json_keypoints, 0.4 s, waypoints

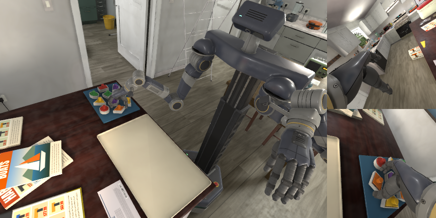R 491 -412 55, 0 0 -100, 75 -66 0, 70, tips 15 4 124, 24 89 125, 7 89 125, -10 40 66, -22 39 59. L 489 381 409, 40 15 -91, -85 -31 -42, 96, tips 15 12 123, 21 -106 124, 4 -106 125, -13 -107 122, -28 -104 102. Base. Camera 880 356 821, -53 -52 -67, -77 63 12
{"right": {"points": [491.4, -412.3, 174.5, 457.5, -382.3, 54.6, 525.0, -441.8, 54.4], "thumb": [15.2, 4.4, 124.5], "index": [24.1, 89.5, 125.2], "middle": [6.5, 89.3, 124.9], "ring": [-9.8, 40.3, 65.6], "little": [-21.7, 39.1, 59.4]}, "left": {"points": [441.6, 363.7, 518.1, 439.9, 363.5, 384.9, 538.7, 399.2, 434.0], "thumb": [15.1, 12.0, 123.1], "index": [21.1, -105.7, 124.2], "middle": [4.0, -106.2, 125.3], "ring": [-12.5, -106.9, 121.5], "little": [-28.1, -104.4, 102.2]}, "base": [0.0, 0.0, 0.000]}

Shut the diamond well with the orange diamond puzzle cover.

{"right": {"points": [464.1, -398.9, 330.7, 428.0, -372.8, 210.5, 500.9, -425.7, 210.9], "thumb": [15.3, 4.6, 124.5], "index": [24.1, 89.2, 125.2], "middle": [6.6, 89.5, 125.0], "ring": [-9.8, 40.2, 65.6], "little": [-21.5, 39.1, 59.5]}, "left": {"points": [441.4, 363.1, 518.4, 439.7, 362.8, 385.1, 538.6, 398.5, 434.2]}, "base": [0.1, 0.0, 0.000]}
